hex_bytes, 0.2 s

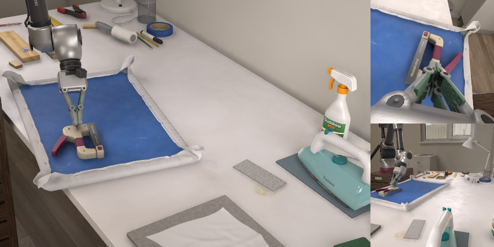R -280 925 1578, 17 80 -57, -96 -1 -29, 0. Camera 998, 2 51 86, 100 -4 0

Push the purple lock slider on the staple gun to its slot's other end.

7F17FA810800800800FFF
